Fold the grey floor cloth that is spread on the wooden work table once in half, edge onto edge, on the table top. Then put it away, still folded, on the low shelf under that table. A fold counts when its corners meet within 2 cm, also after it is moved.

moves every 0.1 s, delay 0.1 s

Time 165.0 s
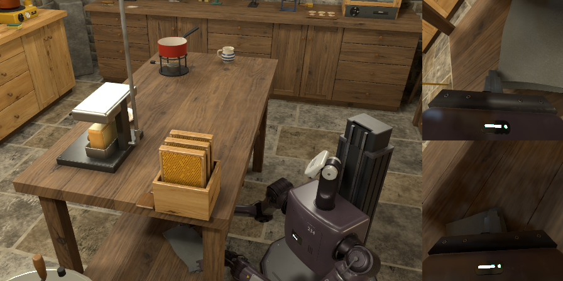C533 R469862619469580551592511537000e569837615 L479863544421558519557559557000e585826469

R500502500 L501502499
L501501500
R501501500 L500501500
hold
hold
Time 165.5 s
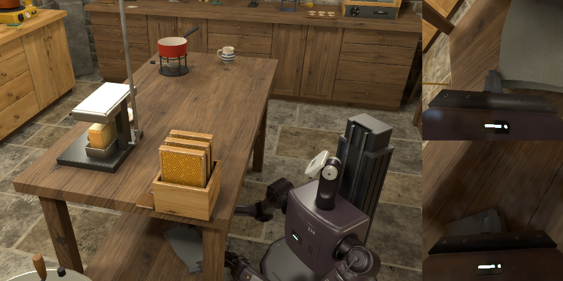C533 R469863619469580551592512537000e569837615 L479864544421558520557559557000e586826469

R500501500
R500501501
R499501502
R498501504
R498501505
R498501505
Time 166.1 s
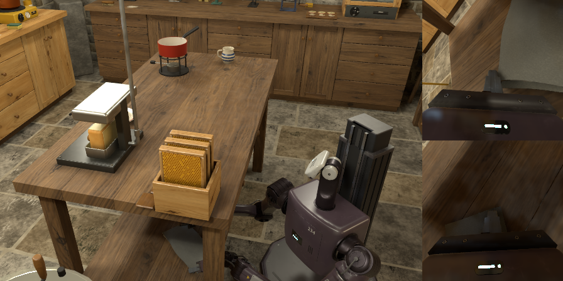C533 R468863620469580551592511537000e569837615 L479864544421558520557559557000e586827469

R498500505
R497501505
R497501505
R498500505
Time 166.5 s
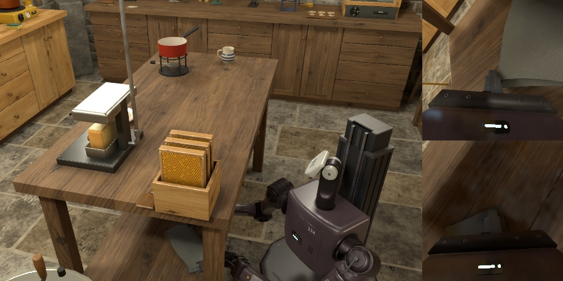C533 R467863621469580551592511537000e568837615 L479864544421558520557559557000e586827469

R498501505
R498501504
R499501504
hold
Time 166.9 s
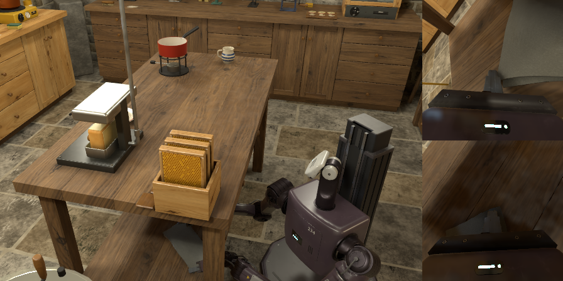C533 R466863623469580551592512537000e568837615 L479864544421558520557559557000e586827469

hold
hold
hold
L500499500
L500496500
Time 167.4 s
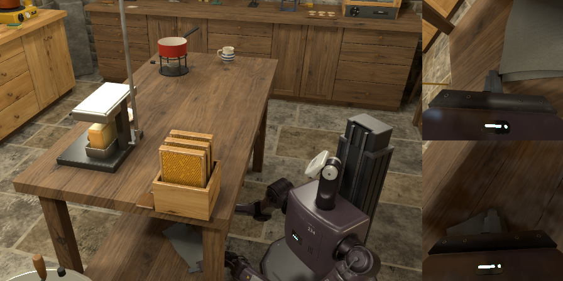C533 R466863624469580551592512537000e568837615 L479864544421558519557559557000e585826469

R500500501 L500491500
L500487500
L502486502
L504487506
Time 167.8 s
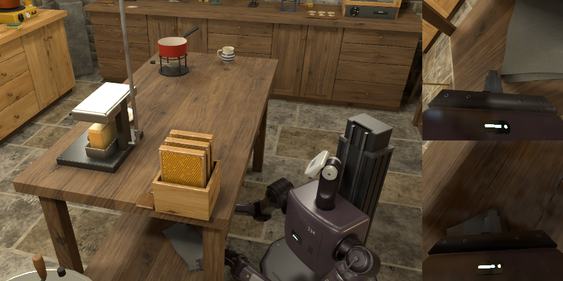C533 R466863624469580551592511537000e567837615 L478860544421558519557559557000e585826469

L507488511
L508490512
L507492509
L505495506
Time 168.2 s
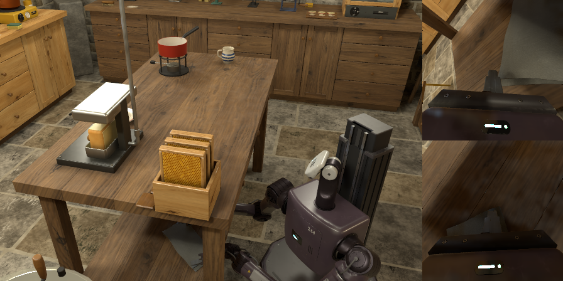C533 R466863624469580551592511537000e567837615 L481855548421558519557559557000e585826470

hold
hold
L500499500
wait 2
R500498500
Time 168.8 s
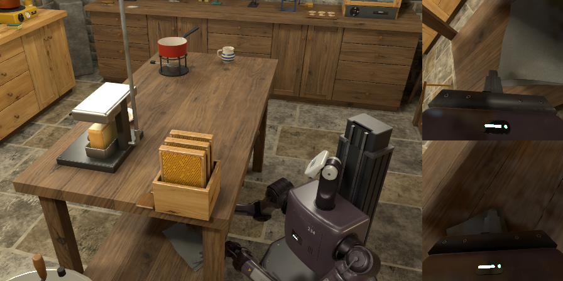C533 R466863624469580551592511537000e567837615 L482854550421558519557559557000e585826471

R500494500
R498488499
R496483496
R490484490
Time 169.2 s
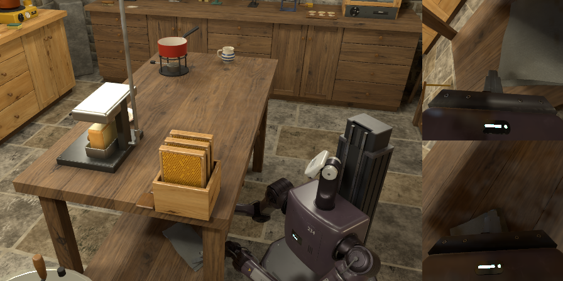C533 R465860623469580551592511537000e566837614 L482854550421558519557559557000e585826471

R483488485
R475493479
R470497473
R468499471
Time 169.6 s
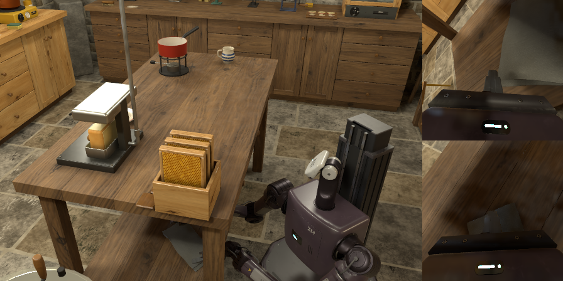C533 R456856615470580551592511537000e557836611 L482854549421558519557559557000e585826470

R467500470
R467500470
R468499471
R468500470
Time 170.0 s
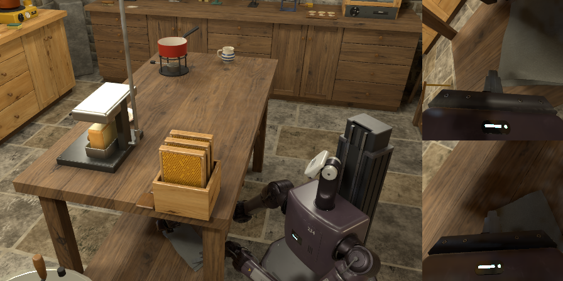C533 R439856600470580551592511537000e537829605 L482854550421558519557559557000e585826470

R467500470
R469500472
R472499474
R479499480
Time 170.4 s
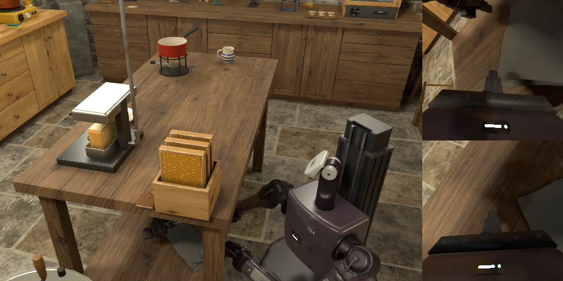C533 R426857588470580552592511537000e524820595 L482854550421558519557559557000e585826470

R487499488
R495499494
hold
hold
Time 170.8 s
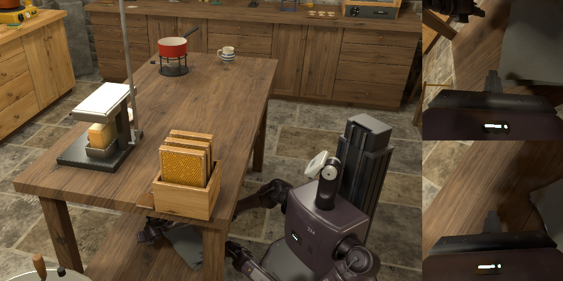C533 R422857585470580551592511537000e521817592 L482854550421558519557559557000e585826470

hold
hold
R501499502500497500500
R502499504500494500500
R503498507501490500500
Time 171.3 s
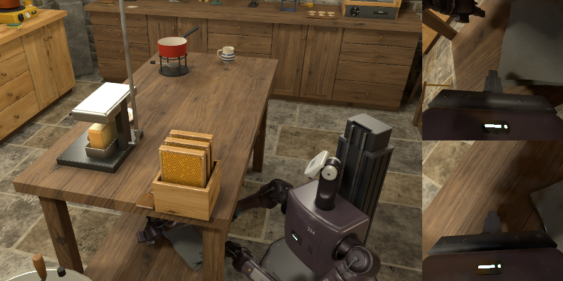C533 R422857585467580550590511541000e522819594 L482854550421558519557559557000e585826470

R504498509501486500500
R505498511501483500500
R506498512501482500500
R506498512501481500500
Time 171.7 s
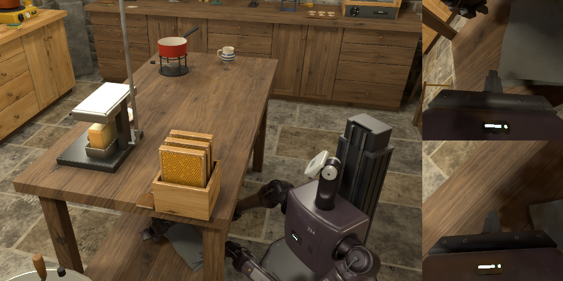C533 R424856590456580541577510563000e529823602 L482854550421558519557559557000e585826470

R505498511501481500500
R505498511501482500500
R506498511501482500500
R506498511501482500500
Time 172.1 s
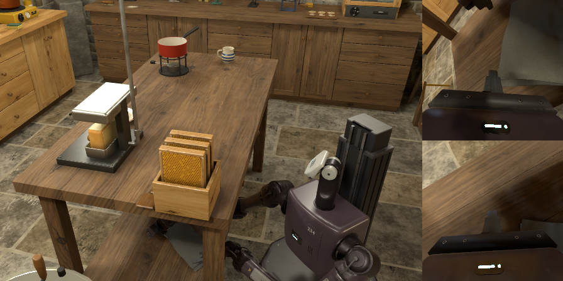C533 R426856594447579530559509580000e535825608 L482854550421558519557559557000e585826470

R506498511502482499500e514503511
R507498511502482499500
R507499511501481500500
R507499511501481500500
